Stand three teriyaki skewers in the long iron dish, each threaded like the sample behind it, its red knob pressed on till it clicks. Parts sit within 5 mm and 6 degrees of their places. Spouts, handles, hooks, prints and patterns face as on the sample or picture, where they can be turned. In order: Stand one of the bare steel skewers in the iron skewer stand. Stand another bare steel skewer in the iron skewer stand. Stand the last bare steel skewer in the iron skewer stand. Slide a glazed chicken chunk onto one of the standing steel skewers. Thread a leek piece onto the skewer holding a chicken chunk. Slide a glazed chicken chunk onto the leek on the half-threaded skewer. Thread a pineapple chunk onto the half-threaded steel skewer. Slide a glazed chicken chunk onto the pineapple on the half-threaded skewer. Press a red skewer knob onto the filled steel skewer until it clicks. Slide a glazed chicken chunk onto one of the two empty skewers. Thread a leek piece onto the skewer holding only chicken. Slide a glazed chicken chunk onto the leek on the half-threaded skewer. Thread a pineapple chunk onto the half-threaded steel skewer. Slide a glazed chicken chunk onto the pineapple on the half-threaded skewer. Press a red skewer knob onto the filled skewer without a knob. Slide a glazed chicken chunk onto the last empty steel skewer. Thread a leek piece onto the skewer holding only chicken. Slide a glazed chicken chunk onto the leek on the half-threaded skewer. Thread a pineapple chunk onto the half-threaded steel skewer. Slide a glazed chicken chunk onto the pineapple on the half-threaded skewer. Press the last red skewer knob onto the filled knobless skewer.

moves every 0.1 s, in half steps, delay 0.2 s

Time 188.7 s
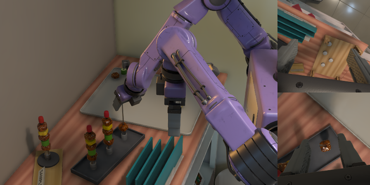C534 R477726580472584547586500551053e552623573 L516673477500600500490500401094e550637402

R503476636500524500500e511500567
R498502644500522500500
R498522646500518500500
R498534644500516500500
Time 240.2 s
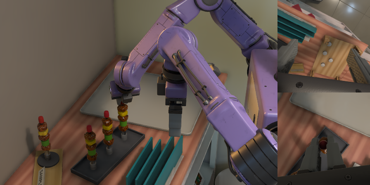C534 R477726577485583553597500526016e544630578 L517673476500600500490500401094e550637402

R500510502
R500502500
R500496500
R500492500
R500490500
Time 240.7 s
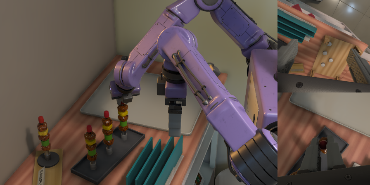C534 R477726577486584553597500526016e544630578 L517673477500600500490500401094e550637402

hold
hold
hold
hold
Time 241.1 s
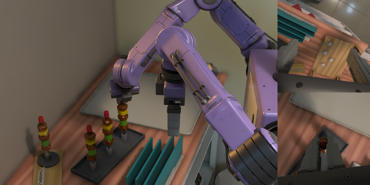C534 R476725577486584553597500526016e545630579 L516673477500600500490500401094e550637402

hold
R502506500
R502510500
R502510500
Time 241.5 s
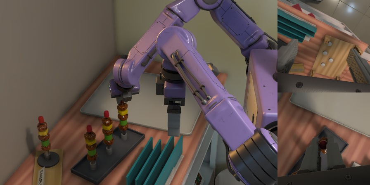C534 R476725577486584553597500526016e545629579 L516673477500600500490500401094e550637402

hold
hold
hold
hold
R500502500500500500538
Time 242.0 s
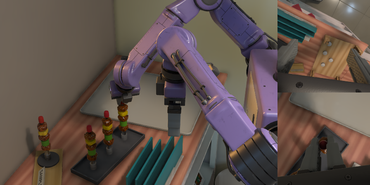C534 R477726577486584553597500526016e544630578 L516673477500600500490500401094e550637402

hold
hold
hold
R502492498
R502478494
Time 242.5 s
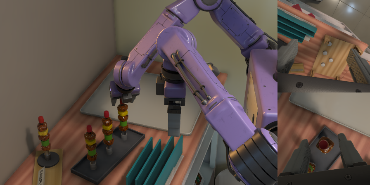C534 R477726577486584553597500526054e544630578 L516673477500600500490500401094e550637402

R505456484
R507436470
R514426449
R521428423e527474469
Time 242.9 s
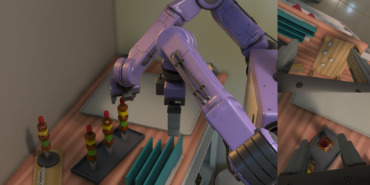C534 R477721575486584553597500526054e547628578 L516673477500600500490500401094e550637402

R528438401e524480455
R530450387e518486443
R531458383e517490437
R531466385
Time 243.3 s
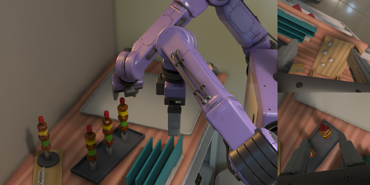C534 R480711564486584553597500526054e550624574 L516673477500600500490500401094e550637402

R526472399
R523480419
R516486443
R509492468
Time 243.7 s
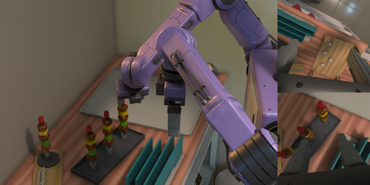C534 R485706545486584553597500526054e553623562 L516673477500600500490500401094e550637402

hold
hold
hold
hold
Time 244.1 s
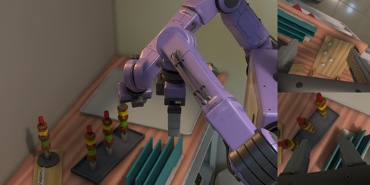C534 R486705541486584553597500526054e553623559 L516673477500600500490500401094e550637402

hold
hold
hold
hold
